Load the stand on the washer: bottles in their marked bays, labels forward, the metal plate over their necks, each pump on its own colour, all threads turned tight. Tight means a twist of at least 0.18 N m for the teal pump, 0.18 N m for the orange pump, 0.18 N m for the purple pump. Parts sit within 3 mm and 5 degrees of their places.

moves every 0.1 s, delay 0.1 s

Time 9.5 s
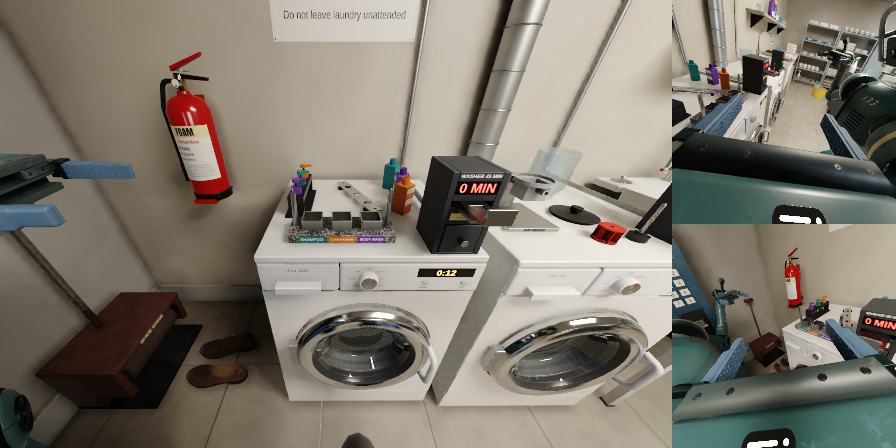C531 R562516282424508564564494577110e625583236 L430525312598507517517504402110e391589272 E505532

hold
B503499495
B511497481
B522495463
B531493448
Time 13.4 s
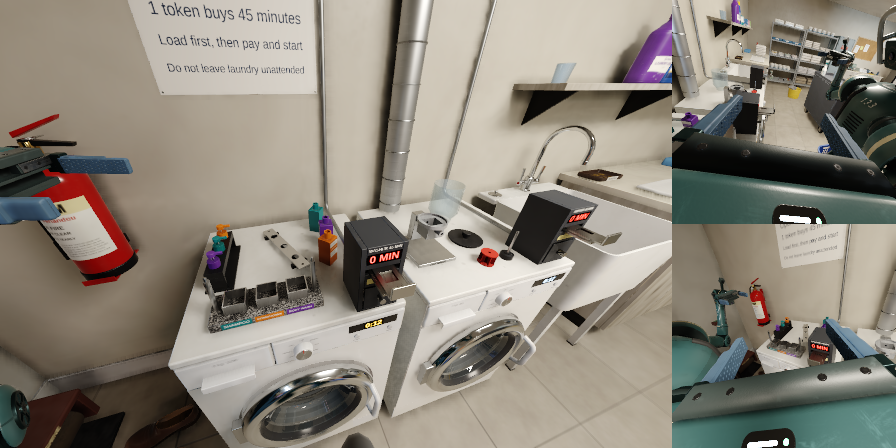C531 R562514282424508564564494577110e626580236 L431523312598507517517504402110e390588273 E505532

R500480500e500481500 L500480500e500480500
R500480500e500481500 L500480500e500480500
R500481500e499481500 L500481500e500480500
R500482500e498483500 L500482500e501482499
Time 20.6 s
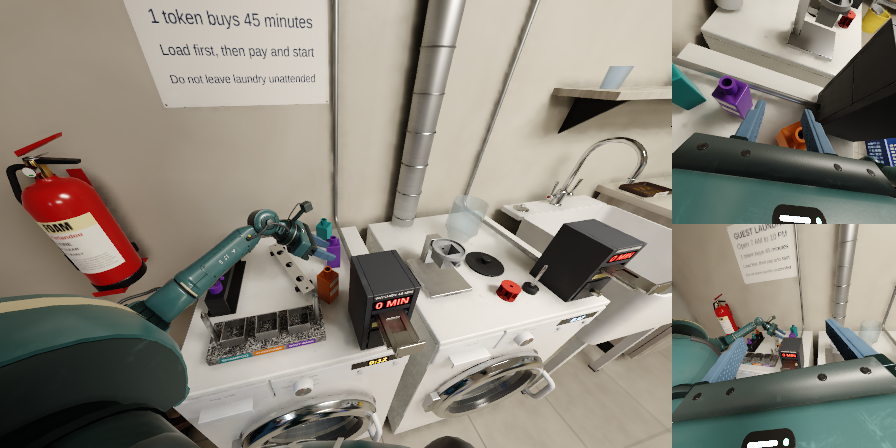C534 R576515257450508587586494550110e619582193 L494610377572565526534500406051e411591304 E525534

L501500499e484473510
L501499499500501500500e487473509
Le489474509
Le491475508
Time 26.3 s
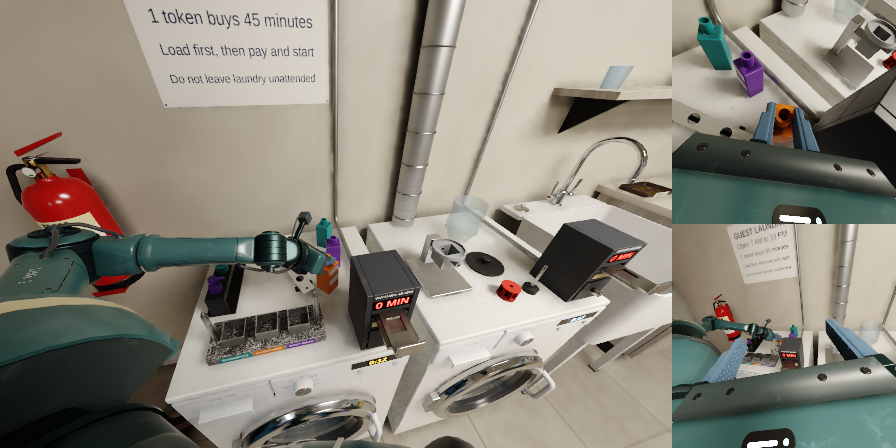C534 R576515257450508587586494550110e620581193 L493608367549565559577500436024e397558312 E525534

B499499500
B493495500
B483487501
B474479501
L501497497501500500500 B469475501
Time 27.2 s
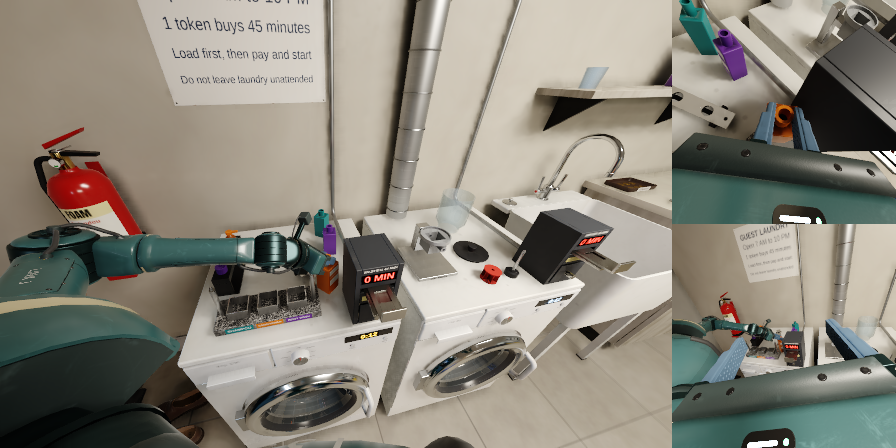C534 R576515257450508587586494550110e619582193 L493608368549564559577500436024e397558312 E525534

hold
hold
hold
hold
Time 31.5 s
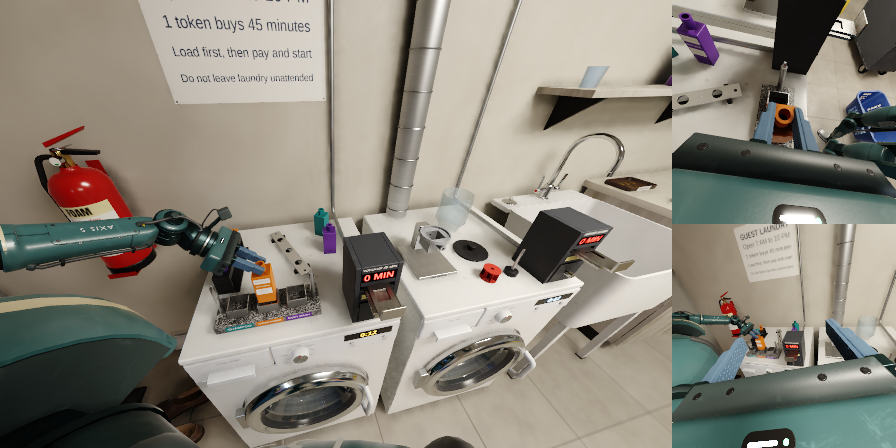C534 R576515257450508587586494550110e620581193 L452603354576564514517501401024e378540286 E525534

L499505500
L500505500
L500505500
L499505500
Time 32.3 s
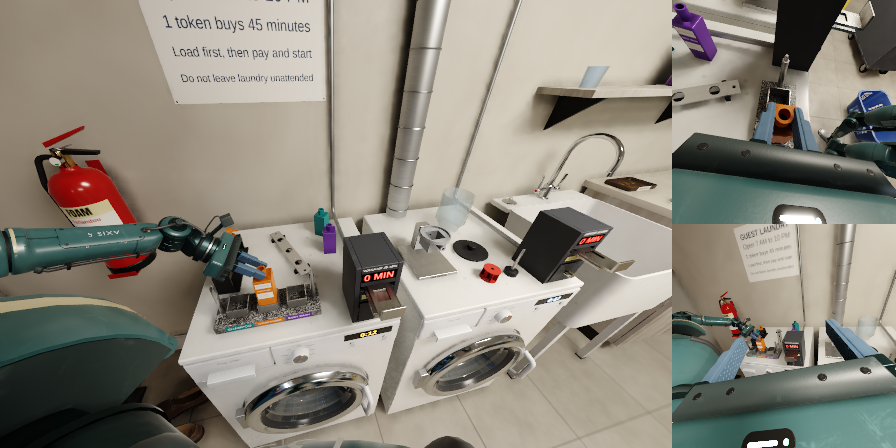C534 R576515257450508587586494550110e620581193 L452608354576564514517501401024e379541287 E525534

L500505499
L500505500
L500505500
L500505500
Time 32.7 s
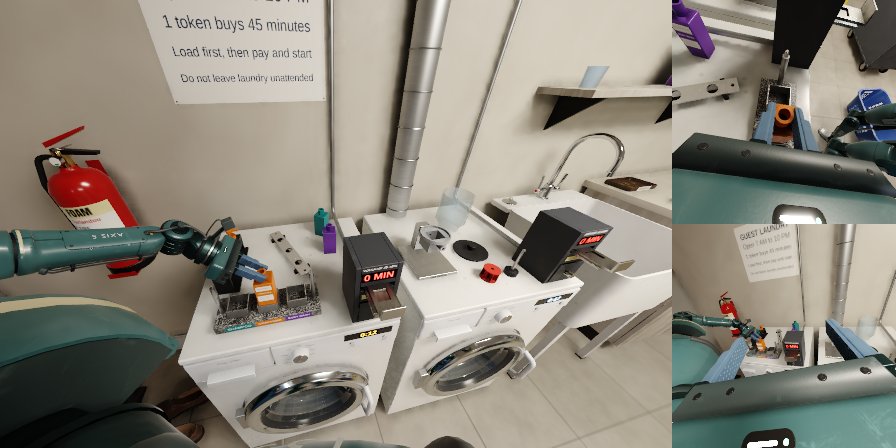C534 R576515257450508587586494550110e620581193 L452610354576564513516501401024e379541288 E525534

L500505500
L500504500
hold
hold
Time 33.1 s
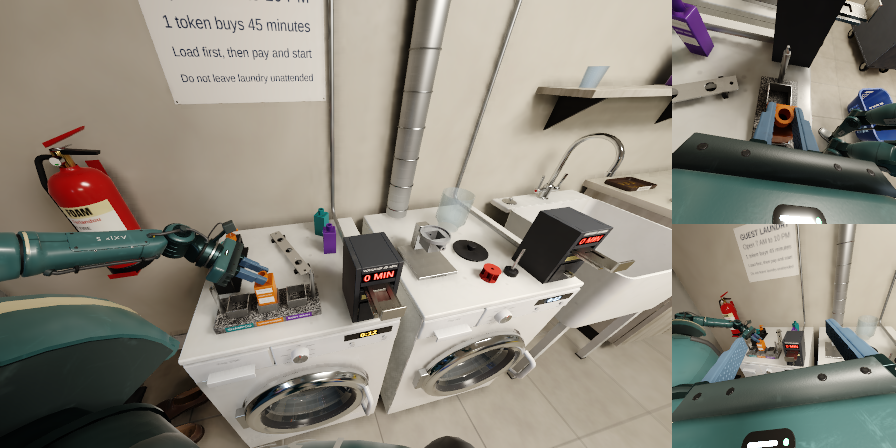C534 R576515257450508587586494550110e620581193 L452612354576564513516501401024e379542289 E525534

hold
L500500500
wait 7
L500500500500500500511
hold
hold
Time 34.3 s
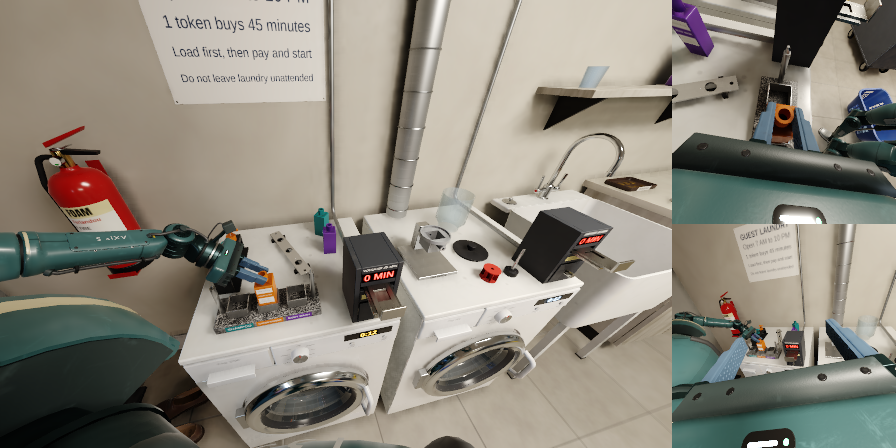C534 R576515257450508587586494550110e620581193 L452612354576564513516501401029e379542289 E525534

hold
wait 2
L497490499500500500516
L494480499
L493477499
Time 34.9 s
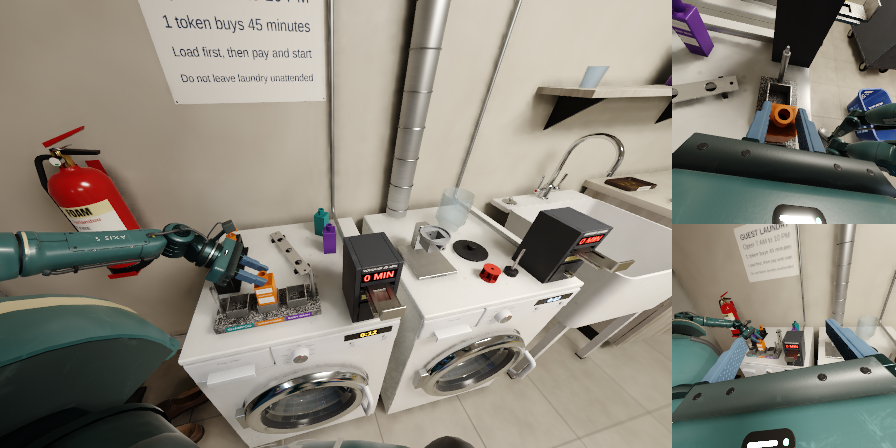C534 R576515257450508587586494550110e620581193 L451611354576564513516501401038e379541288 E525534

L495481499
L497490500
hold
hold
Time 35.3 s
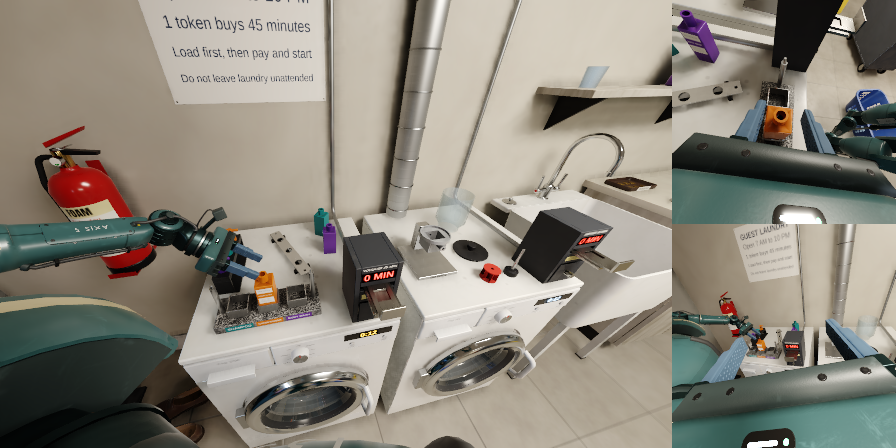C534 R576515257450508587586494550110e620581193 L449603354576564513516501401051e378539285 E525534

L500500500
B501501500
B506505500
B516513500
B526521499
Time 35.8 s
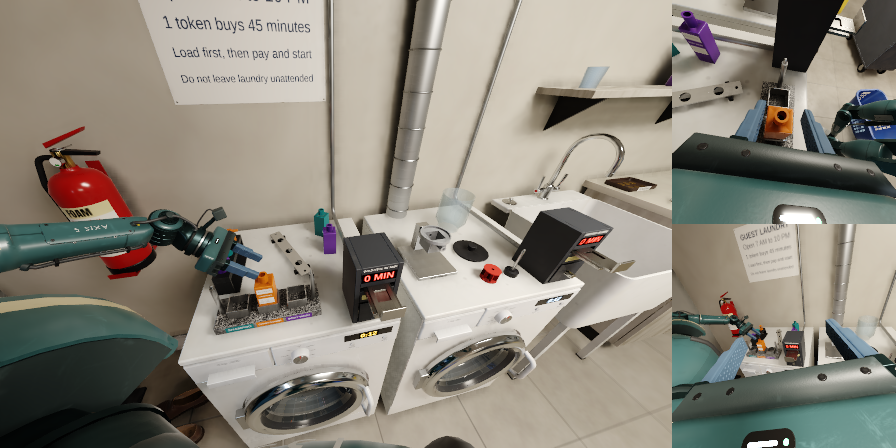C534 R576515257450508587586494550110e619582193 L449603354576564513516501401051e378539285 E525534

L499502503 B532525499
B530523499
B522517499
B510508500
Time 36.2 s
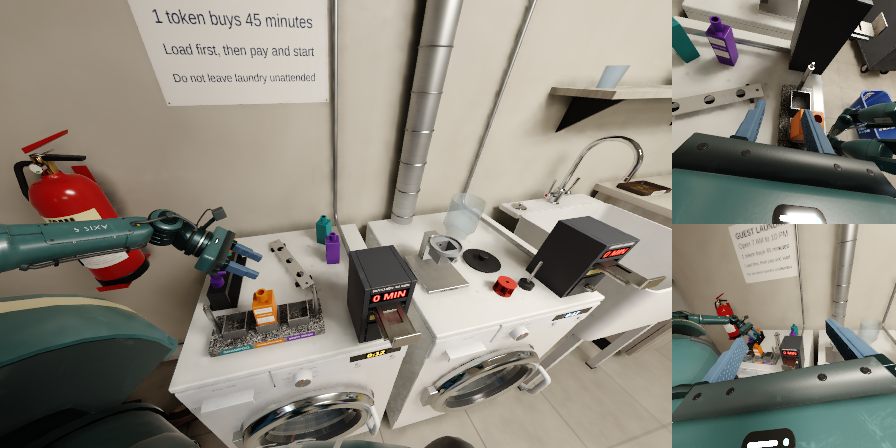C534 R576515257450508587586494550110e620581192 L449603353576564513516501401051e378539284 E525534

hold
hold
hold
hold
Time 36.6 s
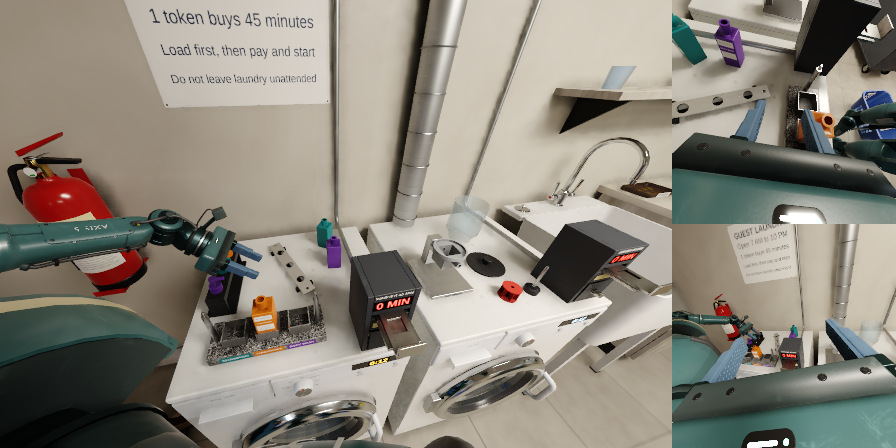C534 R576515257450508587586494550110e620581193 L449603354576564513516501401051e378539285 E525534

hold
hold
L507500510
L514501522500499501500
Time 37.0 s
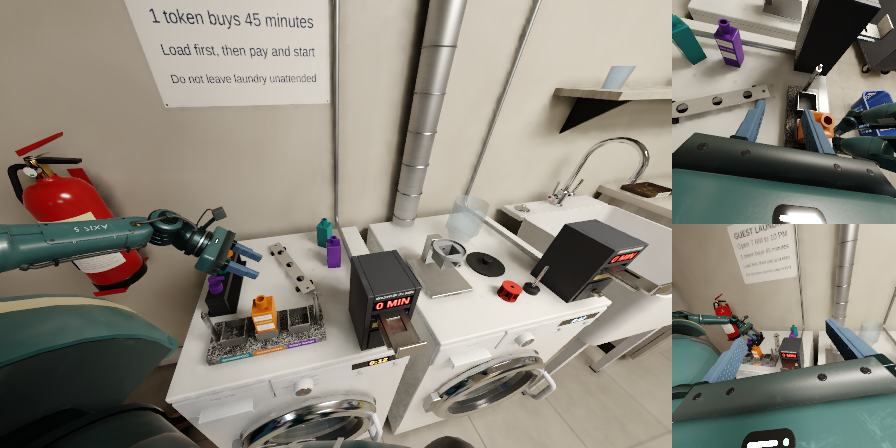C534 R576515257450508587586494550110e620581193 L449603354576564513516501401051e378539284 E525534

L522503534500499502500
L527504543500499502500
L531505546499498502500
L532505546499497503500
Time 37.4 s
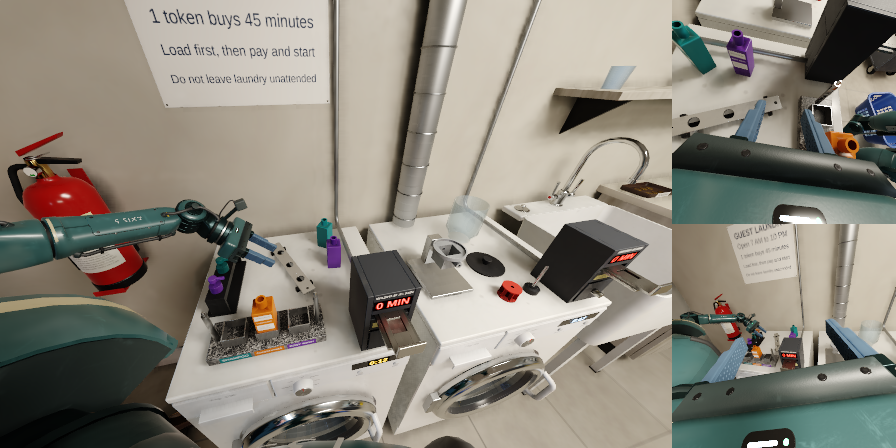C534 R576515257451508587586494550110e620581193 L457604368575565514517501401051e384546297 E525534

L535506544500497503500
L537506542500497503500
L539507540500498503500e543511535
L540507536500498503500e545507532
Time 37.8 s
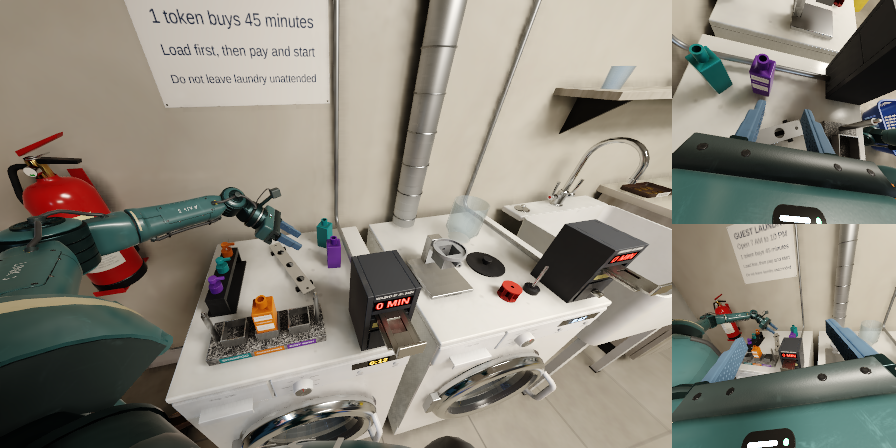C534 R576515257451508587586494550110e620581193 L472607387572568515521500402051e398555314 E525534

L538507530500498502500e542505525
L533506524500498502500
L524504516
L515502510
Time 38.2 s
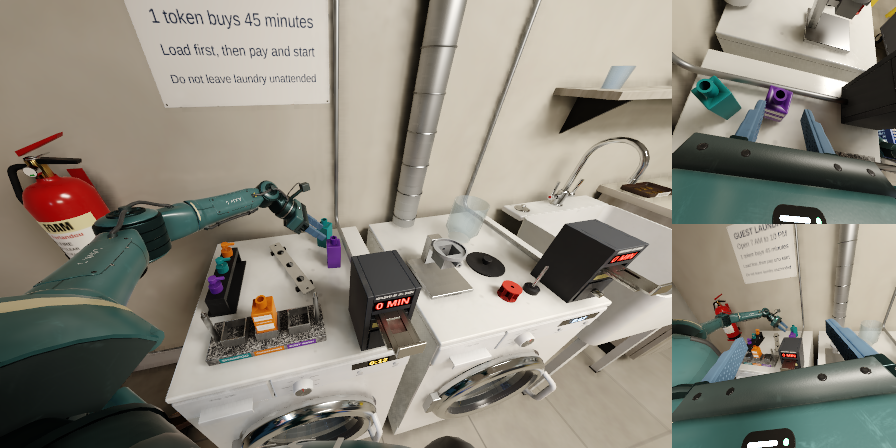C534 R576515257451508587586494550110e620581193 L488610400569571516523500403051e417557326 E525534

L507502505
L503501502
hold
hold
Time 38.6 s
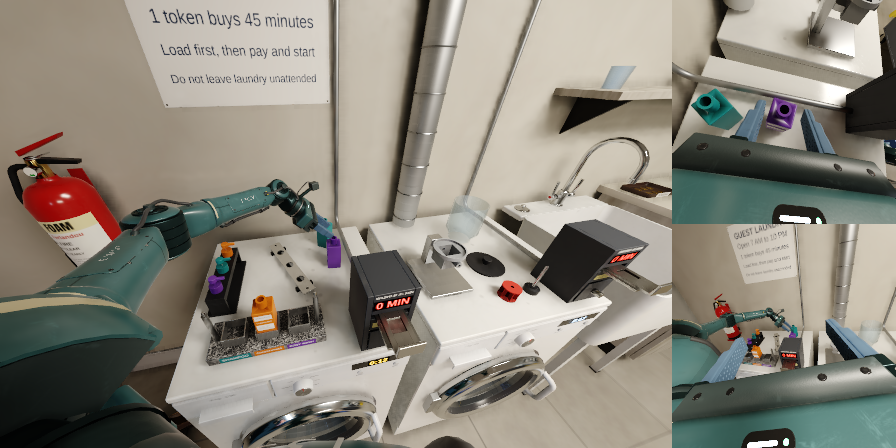C534 R576515257450508587586494550110e620581193 L492610403569571516523500403051e422558328 E525534

hold
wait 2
L503506500500500500495
L507512501500500500490
L510518501
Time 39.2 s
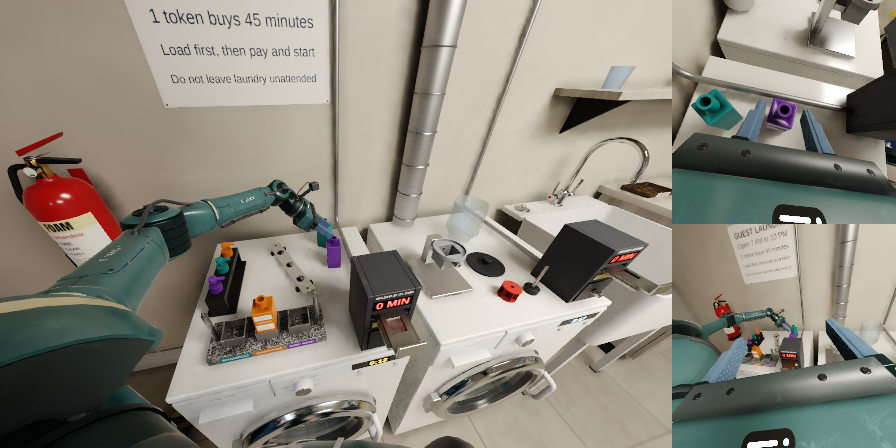C534 R576515257450508587586494550110e620581193 L493611403569571517523500403046e423559328 E525534

L511519501500500500496
L509516501
L506510500
L503504500
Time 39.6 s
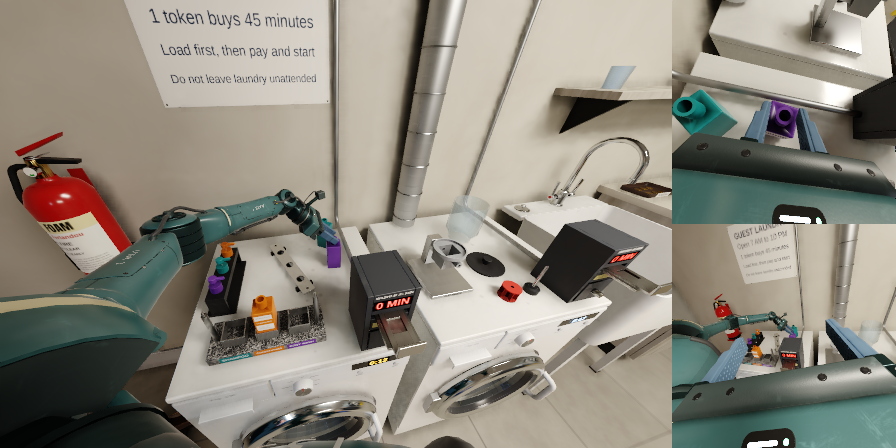C534 R576515257450508587586494550110e620581193 L496618404569571516523500403037e428562329 E525534

hold
hold
L500500500500500500476
hold
hold
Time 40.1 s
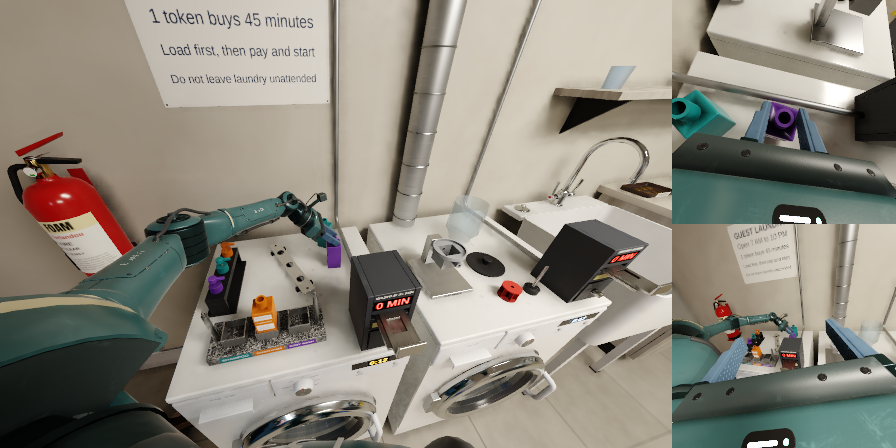C534 R576515257450508587586494550110e620581193 L498620404569571516523500403036e429563329 E525534

hold
hold
hold
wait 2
L499487501500497500500
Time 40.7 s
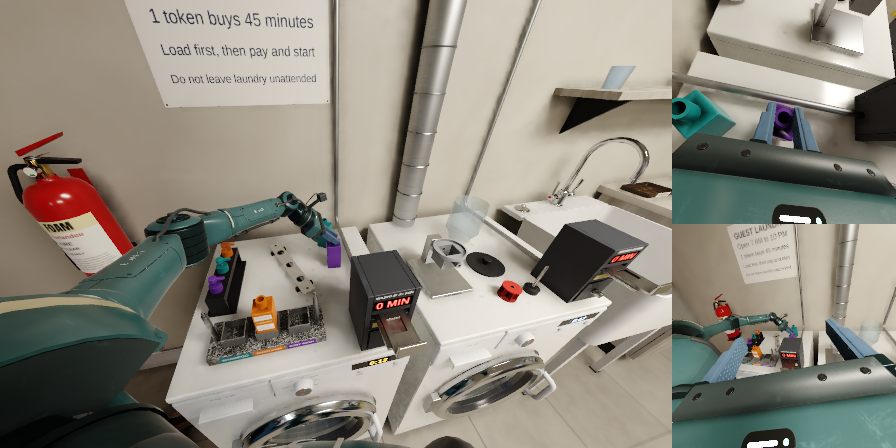C534 R576515257450508587586494550110e620581193 L498620404569571516523500403023e429563329 E525534

L498473501500493500500
L494457497500487500500
L488451490500481500500
L483459482500478500500e457464484
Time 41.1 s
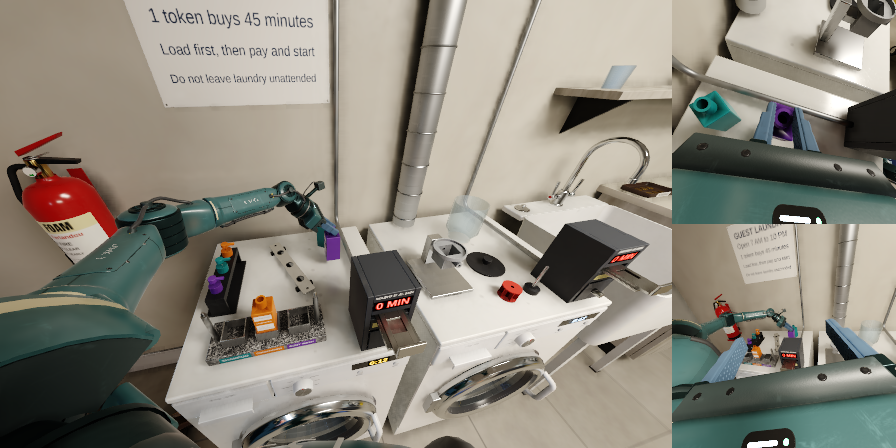C534 R576515257450508587586494550110e620581192 L496607403565571526537500407023e421557328 E525534

L480474475500477500500e460468481
L480483473500477499500
L482488473500477499500
L485489475500476499500e482490486
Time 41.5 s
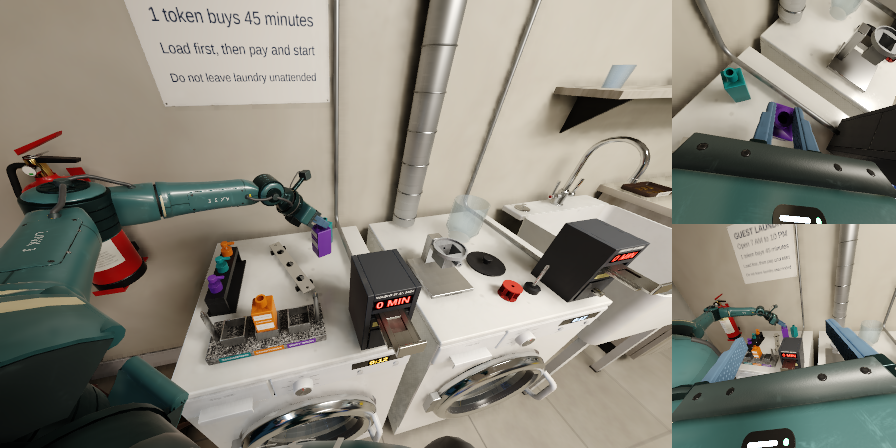C534 R576514257450508587586494550110e620581192 L487595392553571547566501425023e404543320 E525534

L484492475499475499500
L481491471500471499500
L478492465500466500500
L478493459501463499500
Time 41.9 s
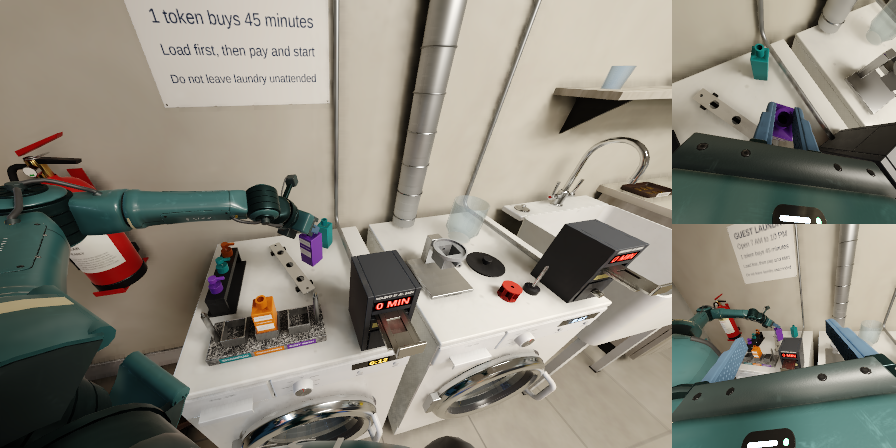C534 R576515257450508587586494550110e620581193 L480593379530571563590500457023e397542314 E525534

L479498454501462499500
L483506449500465499500e519503516
L488515447500469499500e529504522
L494520452500475500500
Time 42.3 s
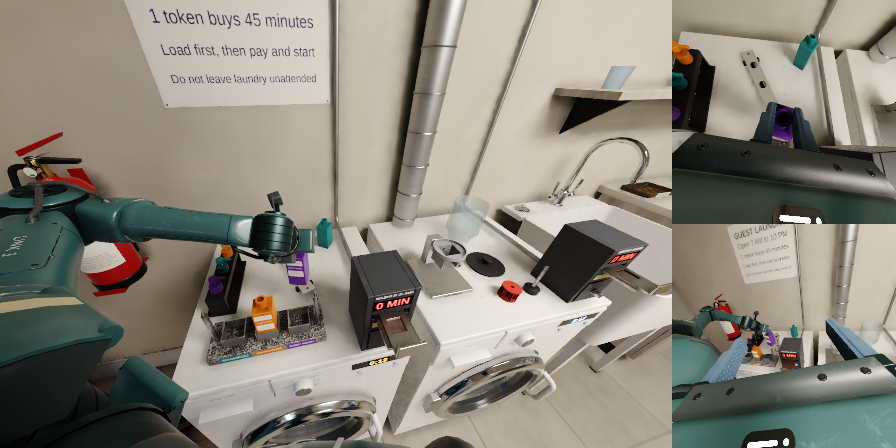C534 R576515257450508587586494550110e620581193 L472594358495571570600500508023e400543316 E525534

L499522461500482500500
L502518472499488500500
L502513482499493500500e520506510
L501507490499496500500e512499506
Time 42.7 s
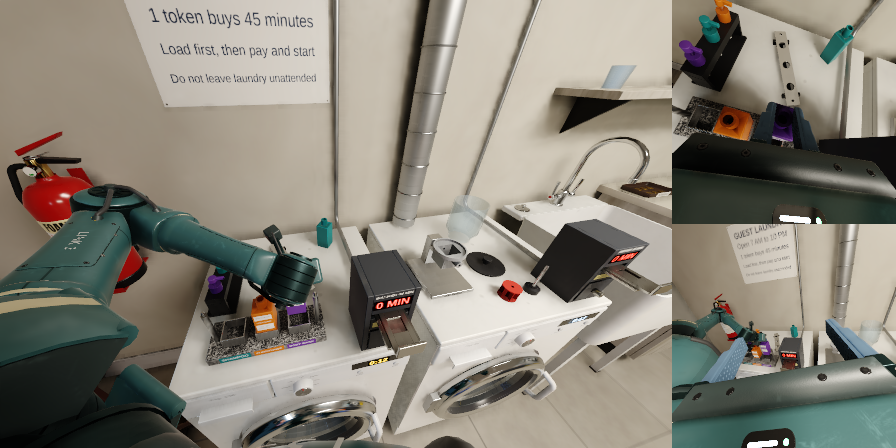C534 R576515257450508587586494550110e620581192 L472602343478571567595500532023e412548325 E525534

L500503496e507495503
L500501499
hold
hold
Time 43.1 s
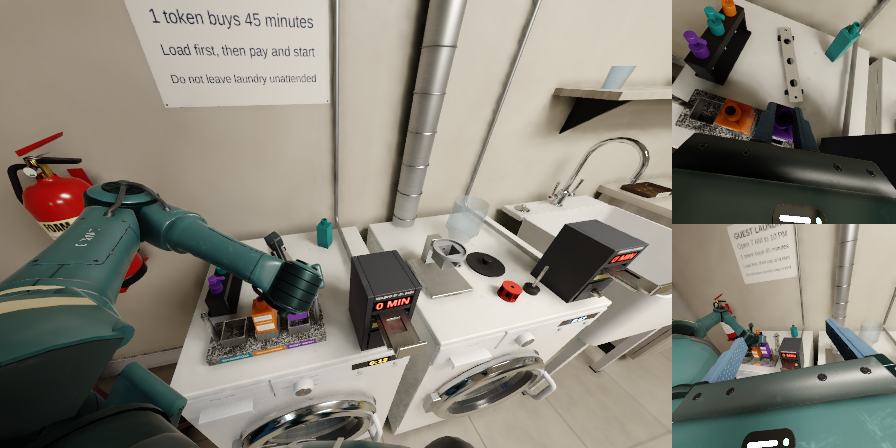C534 R576515257450508587586494550110e620581193 L472603342476571566594500534023e415547327 E525534

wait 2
L501500499
L502502498500500501500
L503503497499501501500e507497503
L503503496499501501500e507497503
L502503498e504499502
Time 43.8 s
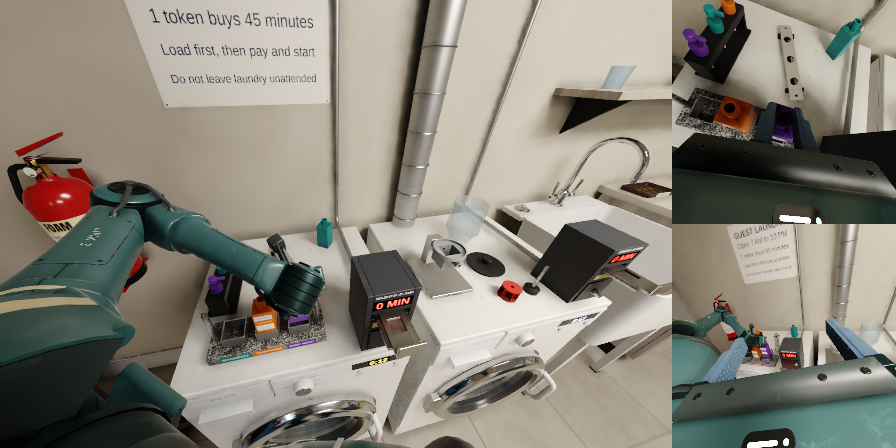C534 R576515257450508587586494550110e620581193 L472604341476571566594501534023e417546327 E525534

L500505499e503500501
L500506500e502500501
L500505500e502499501
L500505500e503499501
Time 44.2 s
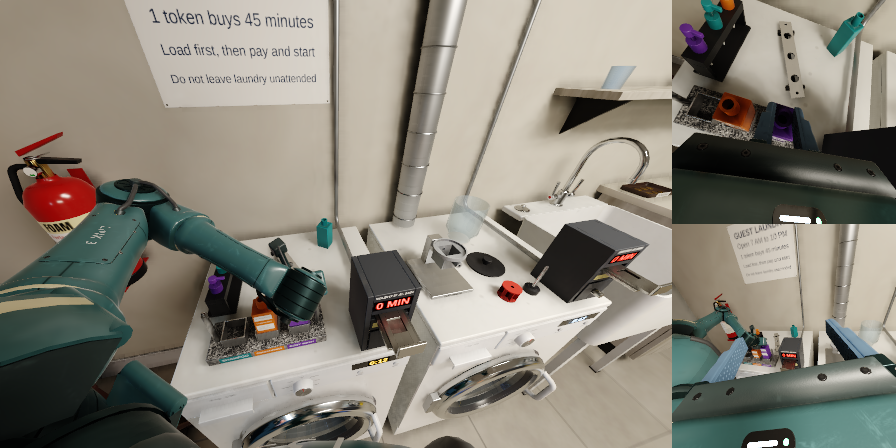C534 R576515257451508587586494550110e620581193 L473607340476572565594501533023e418546328 E525534

L500505500e501500501
L500505500e502503500
L500505499
L500505500
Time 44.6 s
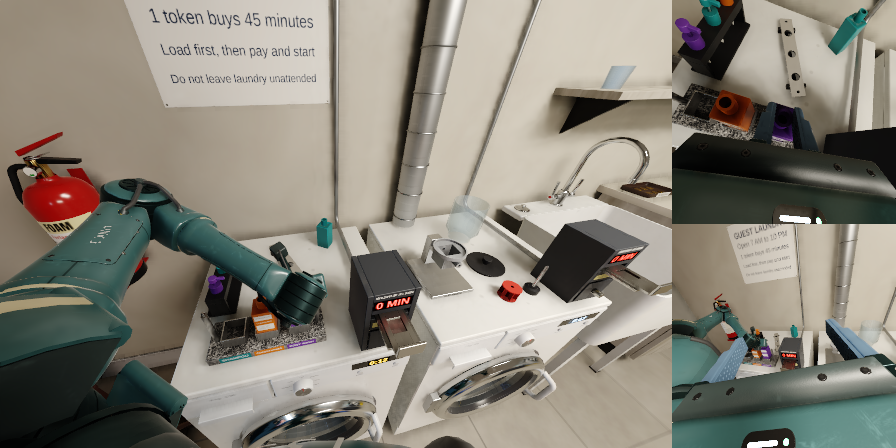C534 R576515257450508587586494550110e620581193 L473609341476572565594502533023e419547328 E525534

L500505500
L501505499
L501505499
L500505500
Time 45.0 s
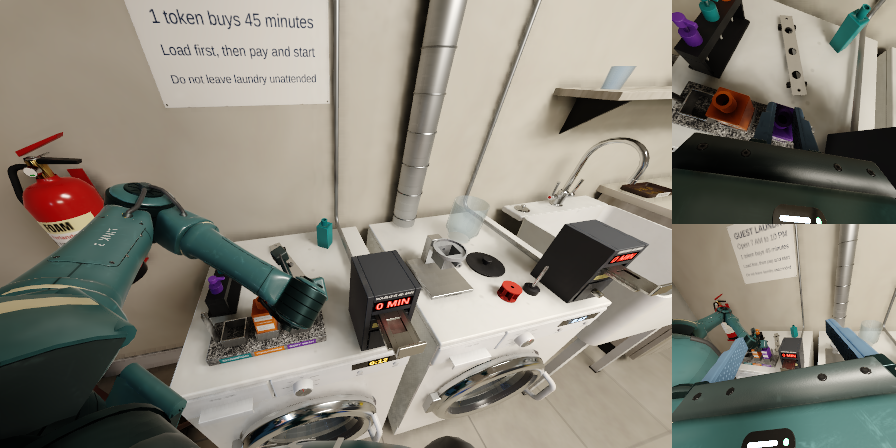C534 R576515257450508587586494550110e619582193 L473612340476572565594501533023e420548328 E525534

L500505500
hold
L500499500
hold
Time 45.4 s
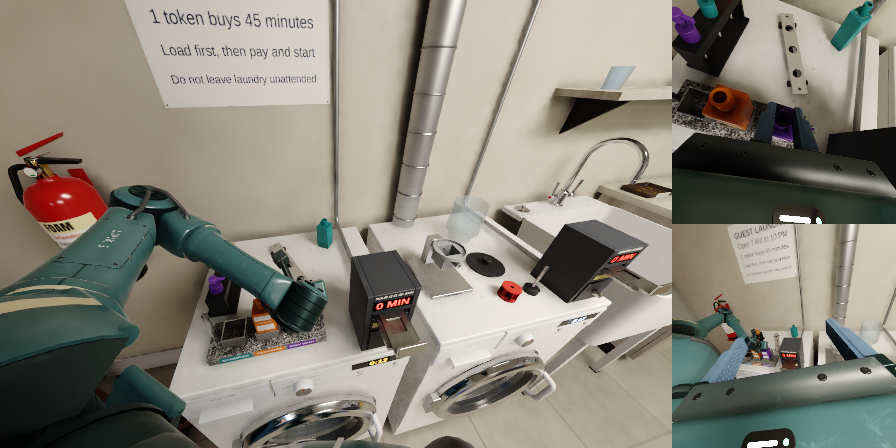C534 R576515257450508587586494550110e620582193 L473613341476572566594501533023e420549329 E525534

hold
L500499499
hold
hold
L500500500500500500511
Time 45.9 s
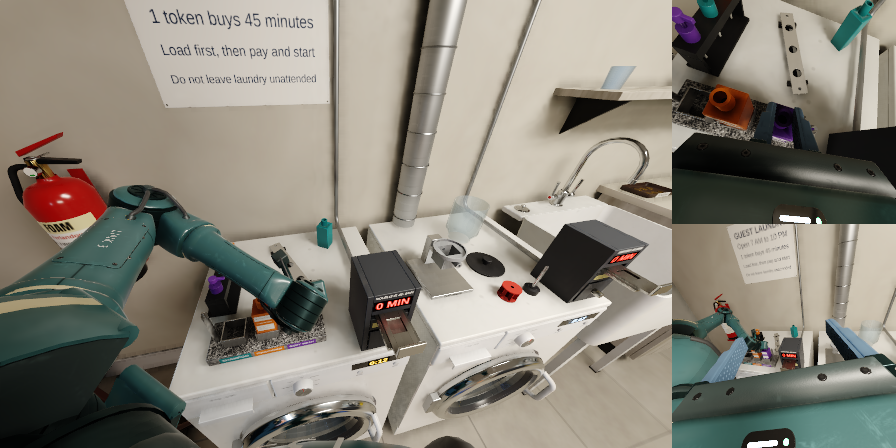C534 R576515257450508587586494550110e620582193 L473613340476572565594501533023e420549328 E525534

hold
hold
hold
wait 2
L501488497500500500516
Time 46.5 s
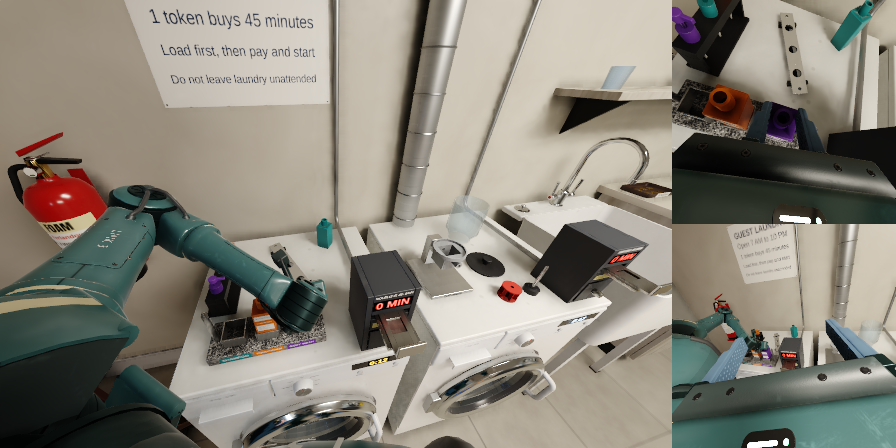C534 R576515257450508587586494550110e620582193 L473613341476572565594501533034e420549329 E525534

L501476497
L499474512501503501500
L495479531501507501500
L492487547502512501500
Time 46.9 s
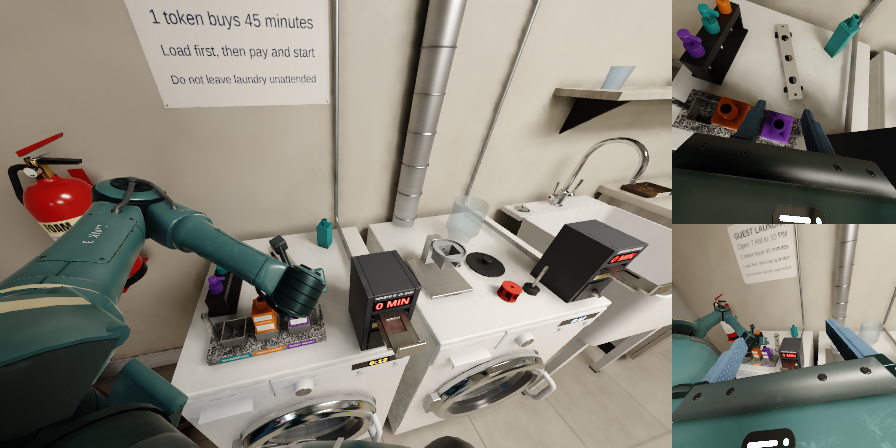C534 R576515257450508587586494550110e619582193 L473606342477571566595502531050e417546328 E525534

L490495556504516500500
L491502559505520500500e465496476
L492506560505523500500e470498477
L492509558505525500500e476501480
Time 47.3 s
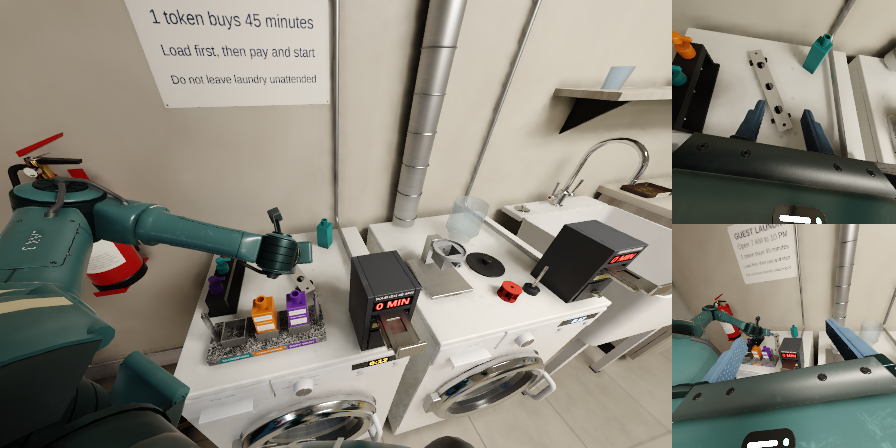C534 R576515257450508587586494550110e619582193 L469603368496567574600501505050e403542319 E525534

L492511557505526500500
L492512557505524499500
L492513555504521498500
L493513549503516499500
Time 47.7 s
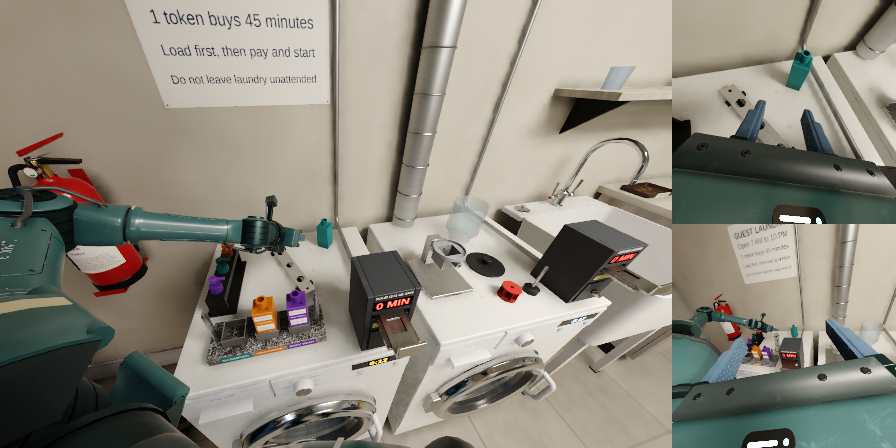C534 R576515257450508587586494550110e619582193 L464607393523562575595501470050e396543313 E525534

L494511541502511499500e512505510
L496507528501507499500e510506508
L497504518501504499500
L499503509500502500500
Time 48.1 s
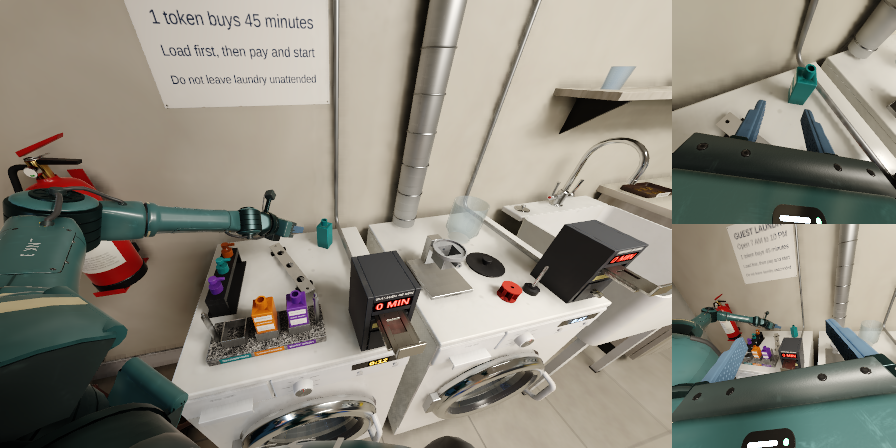C534 R576516257450508587586494550110e619582193 L462611407535559573590500457050e400545316 E525534

L499502504
hold
L500501500
hold
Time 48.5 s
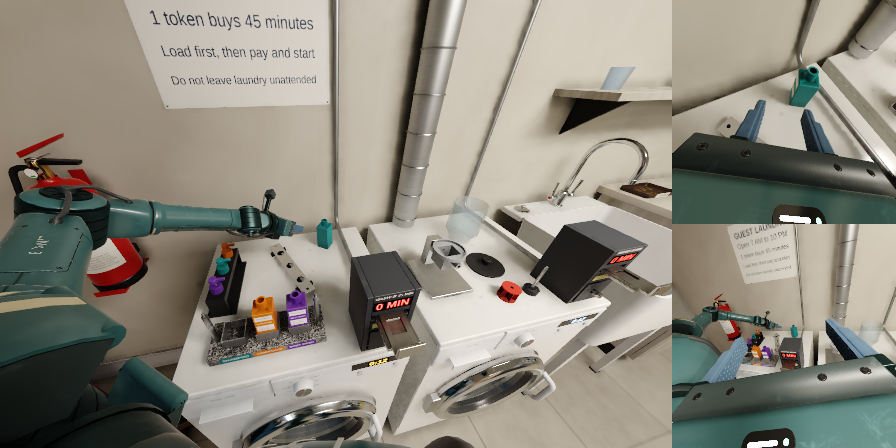C534 R576516257450508587586494550110e619582193 L461612410536559572589500455050e401545318 E525534

hold
hold
L503500509
L505500519
L505500521500501500500
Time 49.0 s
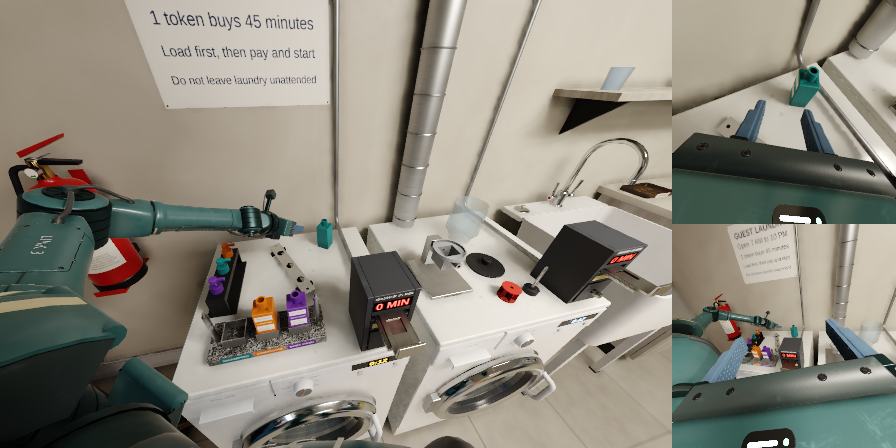C534 R576516257450508587586494550110e619582193 L462612412536559572589500455050e403545319 E525534

L503500516
L501499509
L500499504
hold
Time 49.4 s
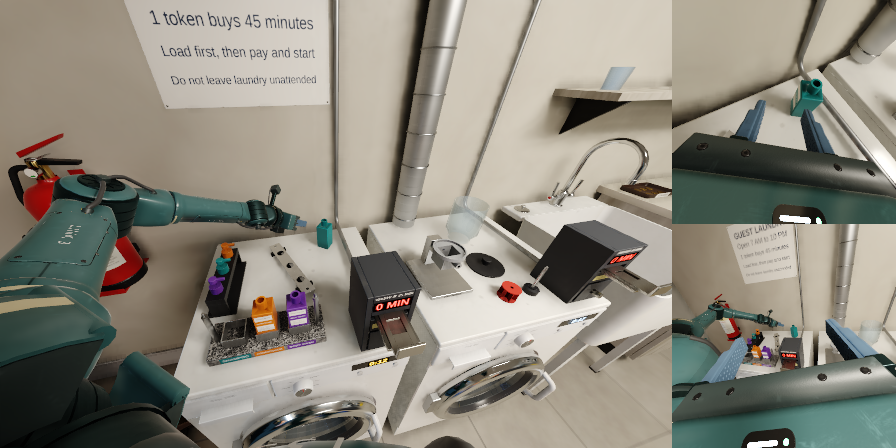C534 R576516257451508587586494550110e619582193 L463612419537559572589500454050e409543323 E525534

L500500501
hold
hold
hold
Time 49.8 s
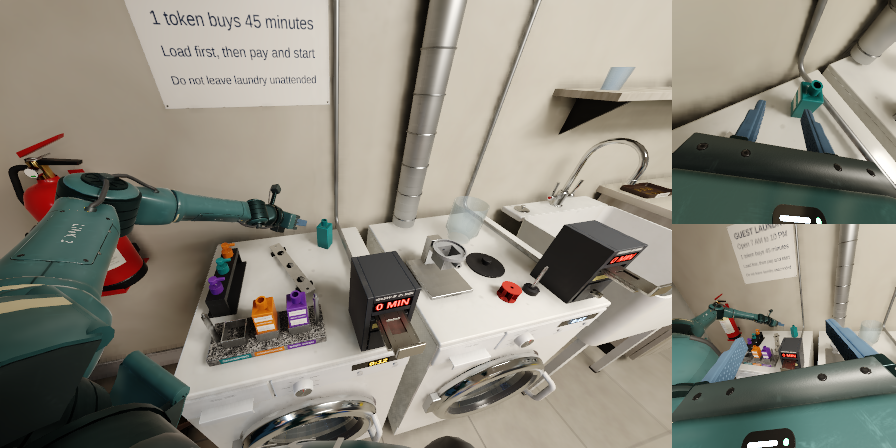C534 R576516257450508587586494550110e619582193 L463612419537559572589500455050e410542324 E525534

L514500505500499499500
L529500510500497500500e521506511
L540500514500496500500
L542499516499495500500
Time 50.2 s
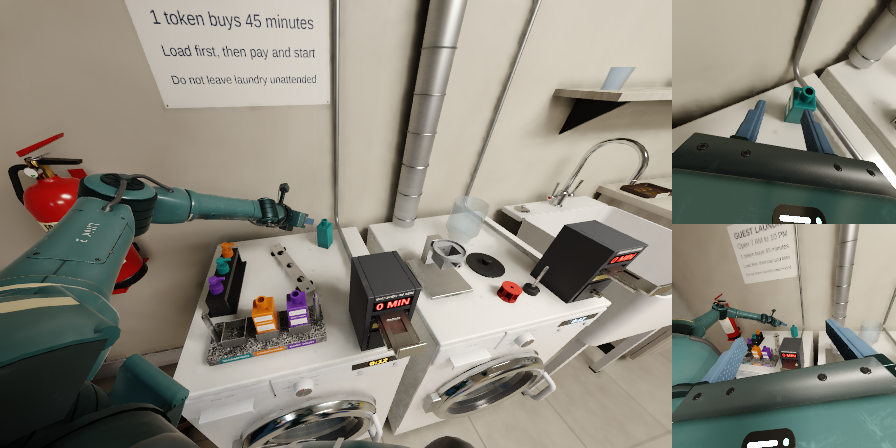C534 R576515257451508587586494550110e619582193 L471611422535559573590500457050e415543326 E525534

L533500512499496500500
L521500508
L510500504500499500500
L505499502
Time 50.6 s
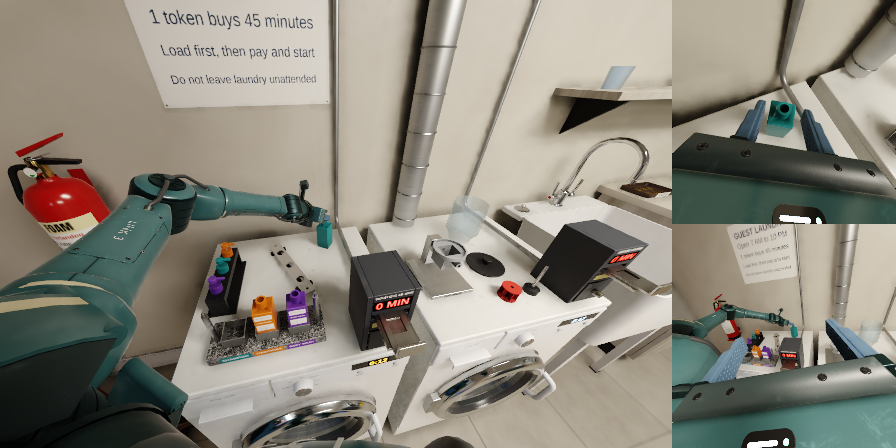C534 R576515257451508587586494550110e619582193 L483611427532560574592499461050e427546332 E525534

hold
hold
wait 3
L501505503500500500495
L502511506500500501491
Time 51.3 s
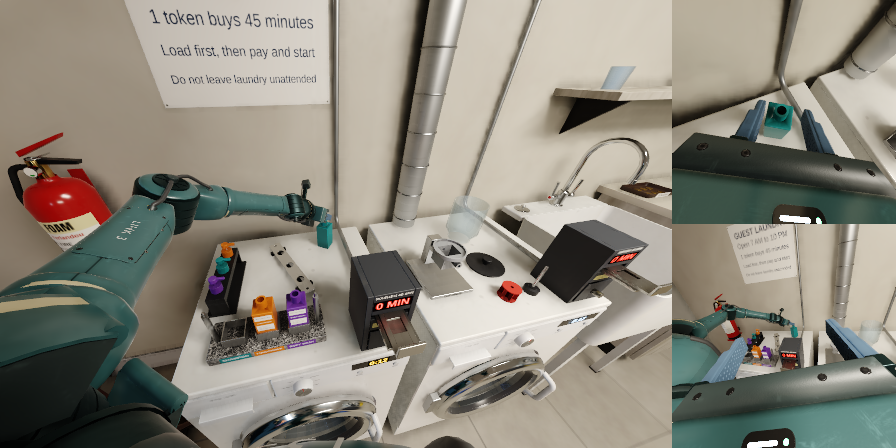C534 R576515257450508587586494550110e619582193 L484611428531560574592499461050e429546332 E525534

L504518509
L504520510499500500495
L503515508499500500500
L501509505
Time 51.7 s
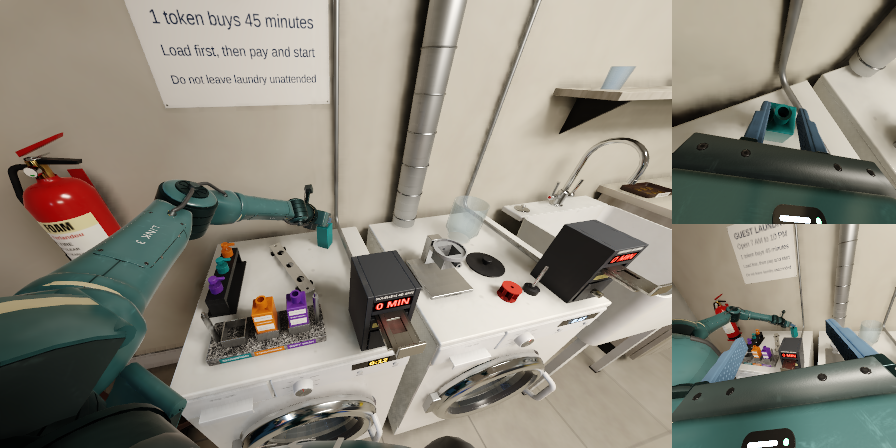C534 R576515257451508587586494550110e619582193 L485618431531560574592500461036e436550333 E525534

L500504502
hold
hold
L500500500500500500476
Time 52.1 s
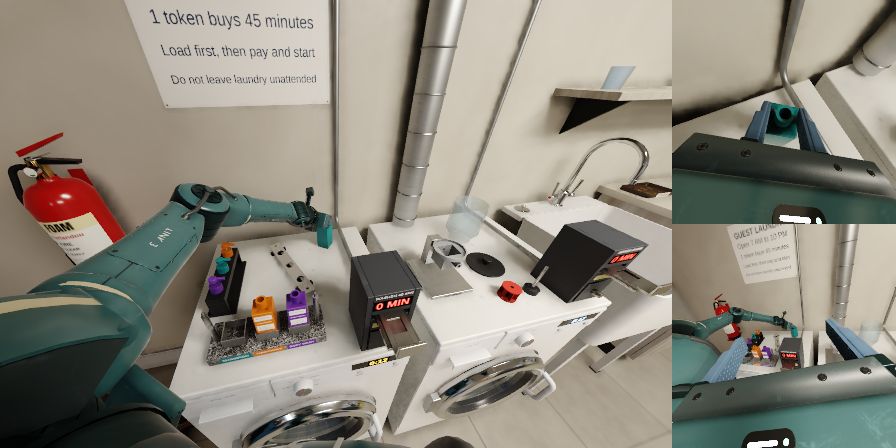C534 R576515257450508587586494550110e619582193 L486620432531560574592500461036e439551334 E525534

hold
hold
hold
hold
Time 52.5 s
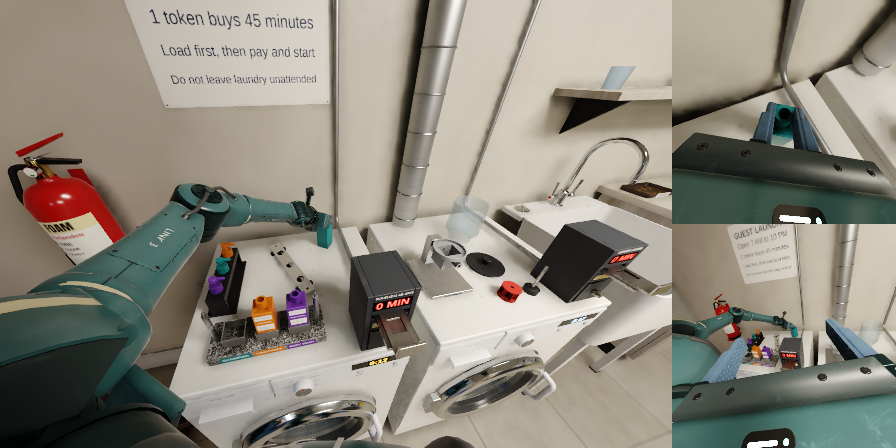C534 R576515257450508587586494550110e619582193 L486620432531560574592500461024e439551334 E525534

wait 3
L500487500e491498499
L500474500e485491498
L500468501
L501473500
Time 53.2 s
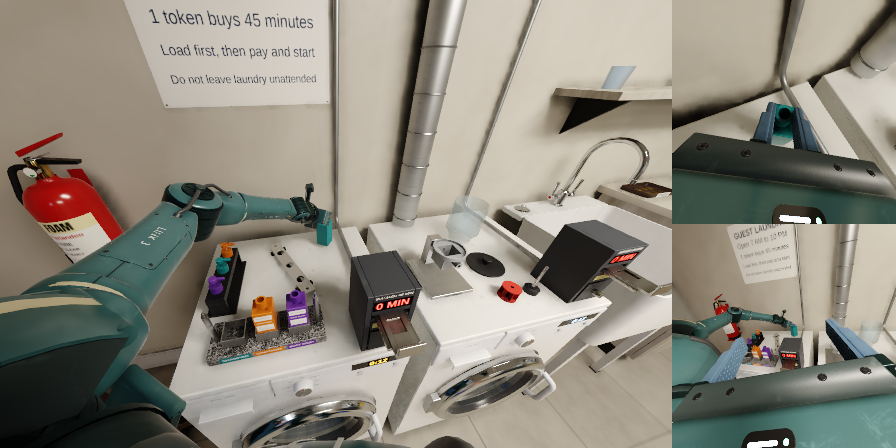C534 R576515257450508587586494550110e619582193 L486615432531561573592500462024e436549333 E525534

L500485500
hold
hold
hold
